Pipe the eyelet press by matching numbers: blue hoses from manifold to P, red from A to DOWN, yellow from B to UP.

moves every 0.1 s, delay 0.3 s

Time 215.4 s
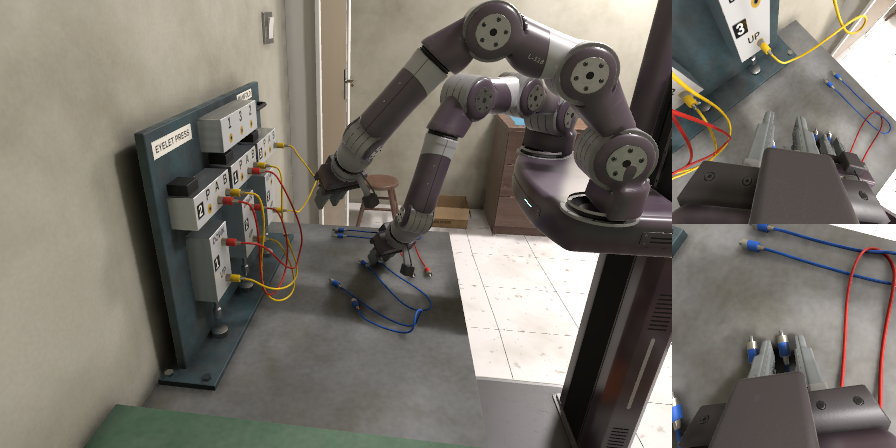C525 R525648513471577558589500545028e567542497 L492600496467577555586500552027e561509455

hold
R503499502
R502487502
R501474502501499501500
R500468504509492510500
R500469507517484520500 L503500501
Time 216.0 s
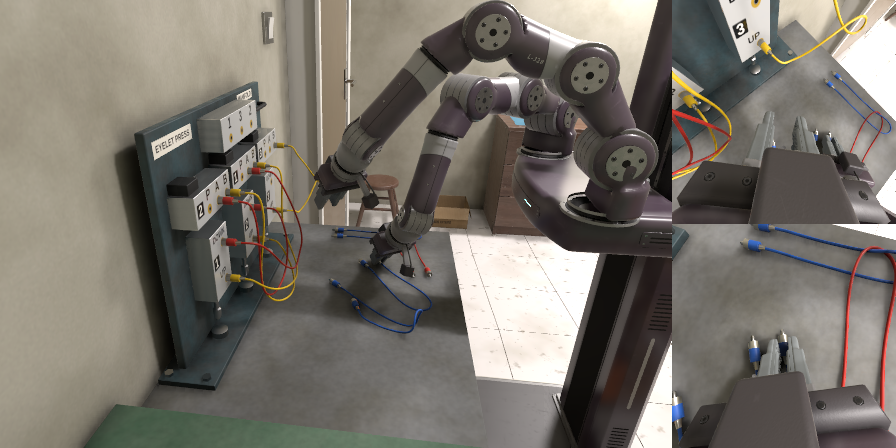C525 R525648513471577558589500545012e567542497 L492600496467577555586500552027e561509455

R500474507515477525500 L509508502501501500500
R500481505507472524500 L517517505502501500500
R502488503497471519500 L524526508503501500500
R504492501489471514500 L530532510
R506494500482472509500e484500529 L533536510
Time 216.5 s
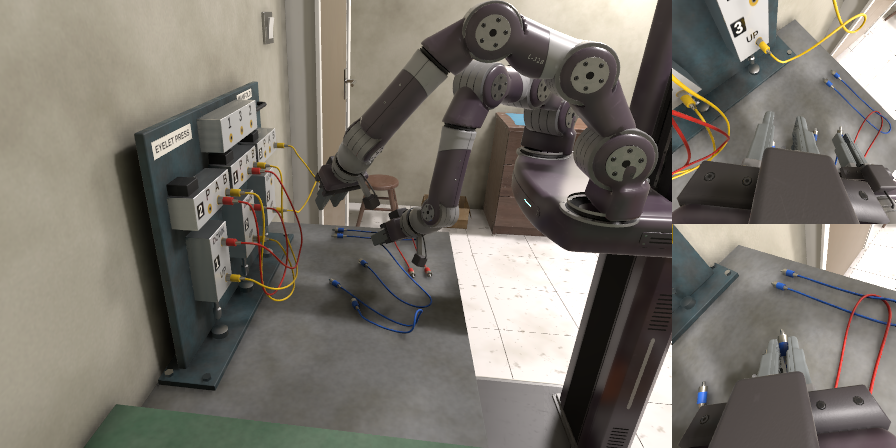C525 R525634516444557560577510563012e573535493 L493602496467576556586500551027e561510455

R507496499478474506500 L533537509
R508497498476476502500 L532537509498499500500
R509497499474478500500 L531535508497499500500
R510496500473480497500 L526527506
R511495500472481496500 L519520504499500500500
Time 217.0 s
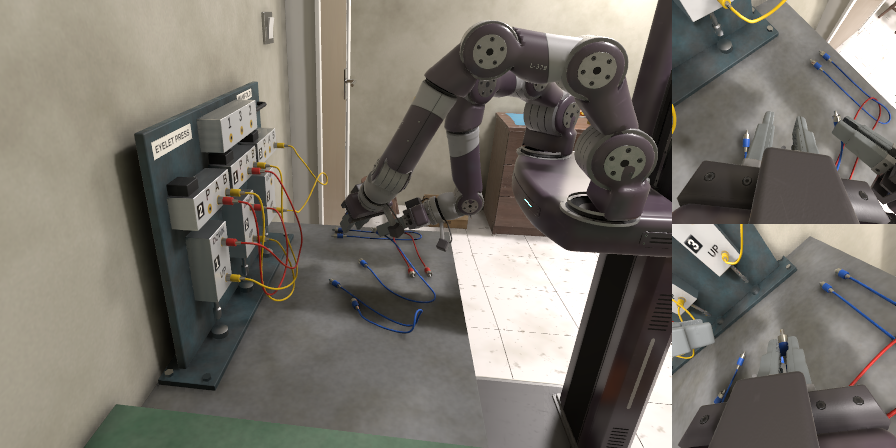C525 R526630517412546512533541585012e568535505 L508619501468575558586498550027e563518459

R511493501471481494500e493503547 L510510502e506509503
R513492504472482493500e498504577
R515491511481486495500e504502565
R516491515491493498500e508499543
R511495509
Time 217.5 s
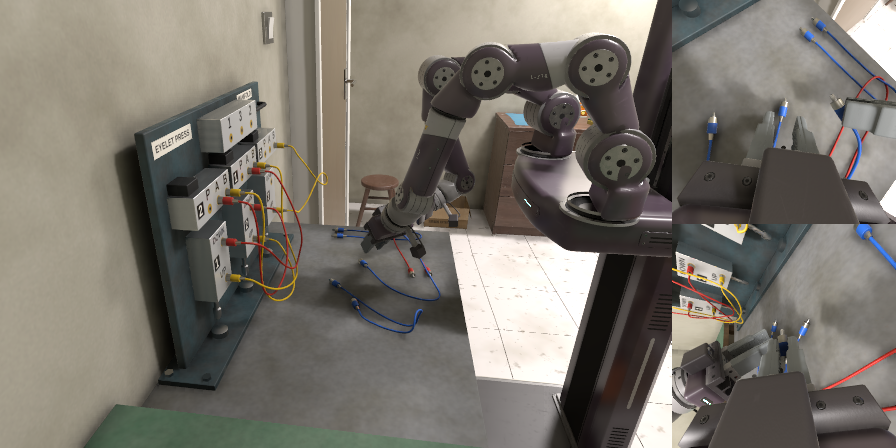C525 R530628516418544465511574567012e560537539 L519633503467577555586500551027e566526462

hold
hold
hold
hold
hold
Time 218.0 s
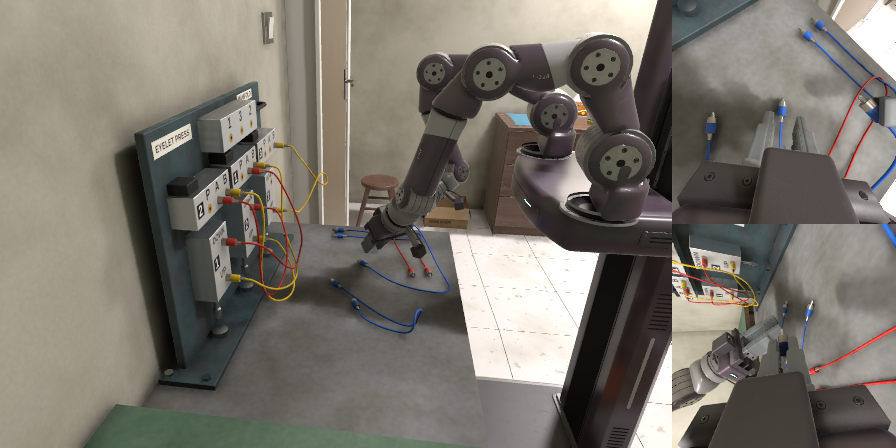C525 R537625521427539443507587550012e562536559 L519633503467577555586500551027e566526462

L495515511500497501500
L490530521500494501500
L491533518
R500499501 L494527511
L498519504
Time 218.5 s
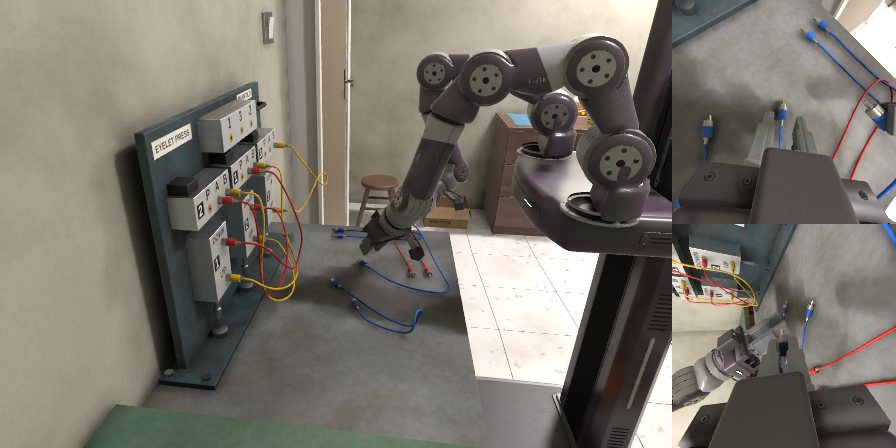C525 R537625521427539443507586550012e562536559 L518637507465576554584500554027e565528464

L500512501
hold
L501503499
L501503499499500500503
hold
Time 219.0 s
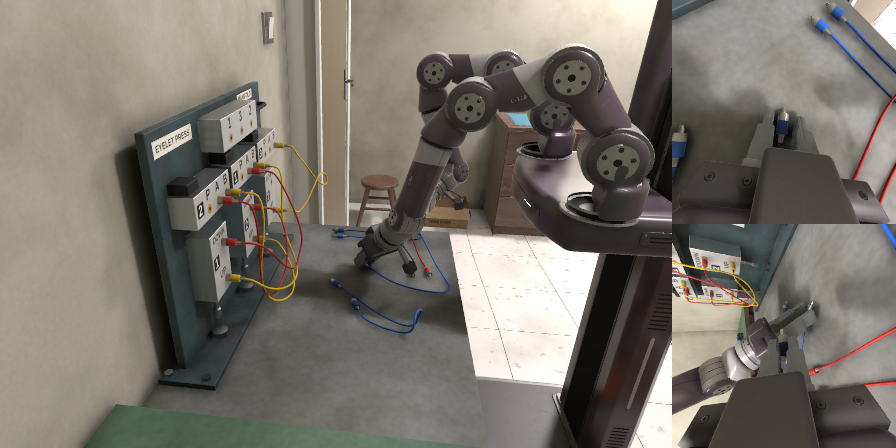C525 R537625521427539443507586550012e562536559 L515648511464576554583500556027e562541469

hold
hold
hold
L502503500499500499471
hold
hold
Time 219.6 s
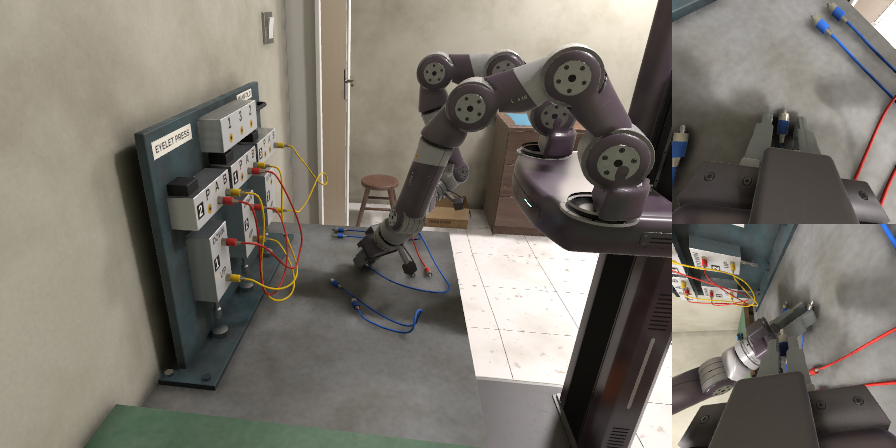C525 R536625521427539443507586550012e562536559 L515648511464576554583501556029e562541469

hold
L500496499
L499482499500499501500
R497494497499499500500 L496465491499497503500
R491484492498498500500 L492456477496493504500
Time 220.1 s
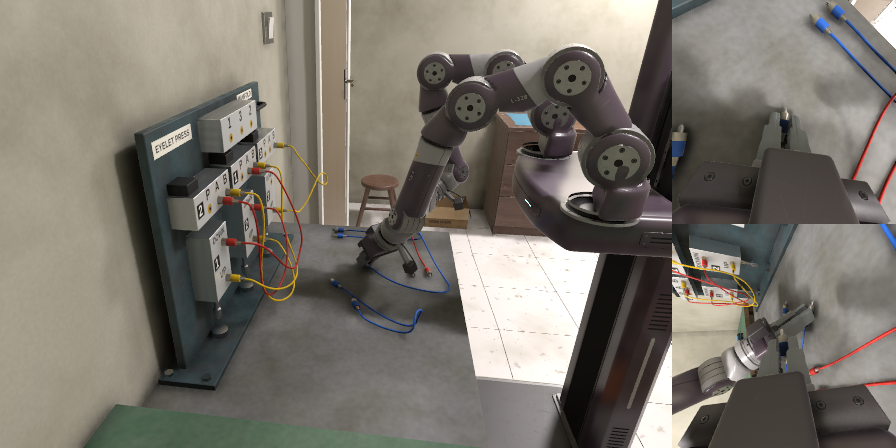C525 R536625521427539443507586550012e562536559 L515648511464577553583500556013e562541469

R483473486497496499500 L487455464495489506500
R475463481496493498500 L483458455494486507500
R471458478496491497500 L482461450493484506500
R470457478497491496500e509475490 L481463449492482505500e530482481
R470457479498491495500e515462484 L481463448492481505500e532488482
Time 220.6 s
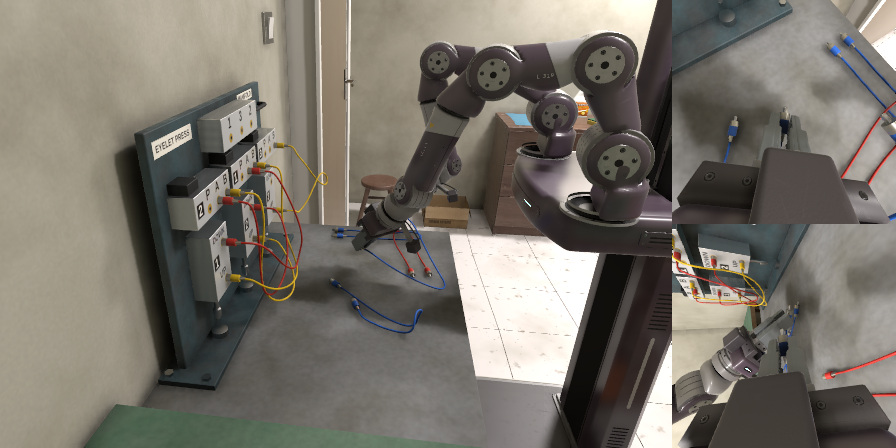C525 R532619518429538440507588547012e563530556 L512631502455576546577507563013e569526464

R471457480501492495500e518466483 L482463447493480504500e532494483
R471457480503494496500e519470483 L483464447495480501500
R469458480504496497500e516477484 L483464448497481499500e518495486
R468459481504499498500e509489491 L482464447499482499500e503484488
R467459483505502499500e508492492 L481464447501483499500e490472488
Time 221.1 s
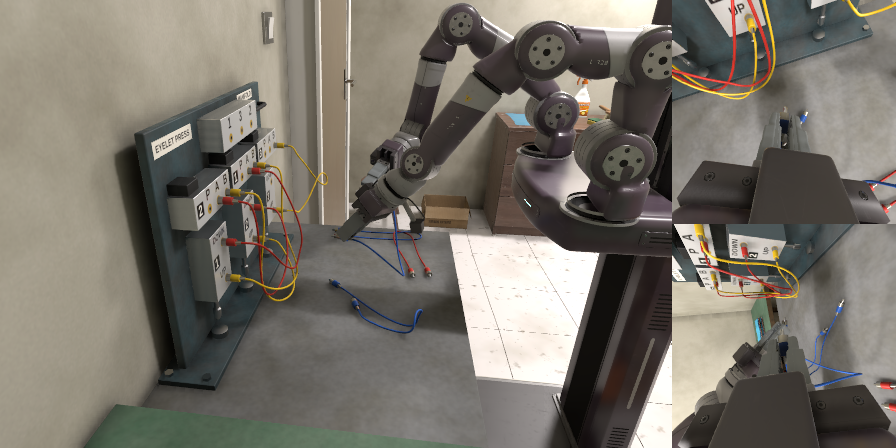C525 R514594505444541428506589545012e571508547 L501610473436575517549523584013e584516454

R467459484505505501500e508493491 L482465450503485498500e482466486
R468460484504507503500e511491486 L483467453504488497500e485473485
R468462485502508505500e506495487 L482468455506491498500
R464463486501509506500e500499488 L479466455507493500500
R459464488499509506500 L473468460508494500500
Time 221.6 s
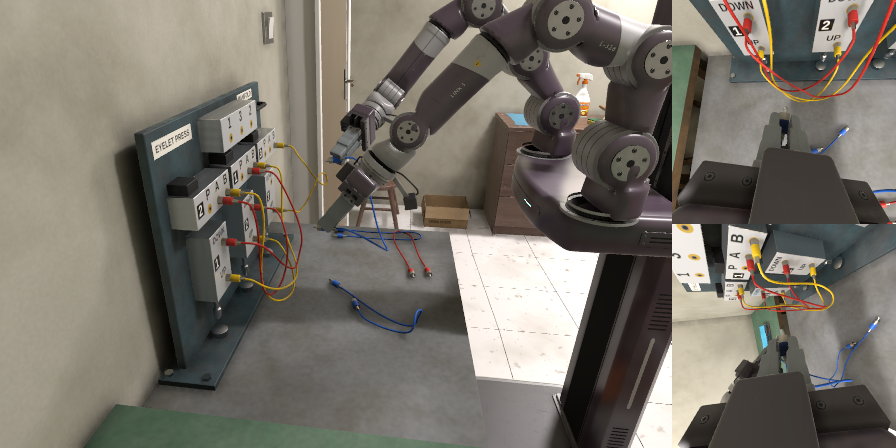C525 R496573495444547432508585552012e579499539 L492592447437578499524520595013e583505447

R453471493498509506500 L463476472508496500500
R452481498498507506500 L454485486507498501500
R461491503498504504500 L449492499506499503500
R475497505499502502500 L452496506505499503500
R490499504 L464498507
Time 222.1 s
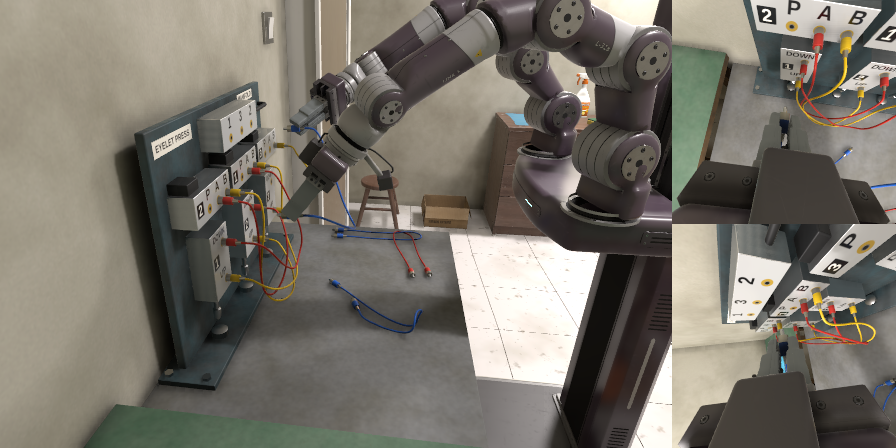C525 R474555489430541442508586551012e577500533 L476577428438579504514506599013e577504438

L478498505
L491498503
hold
L501499502
hold
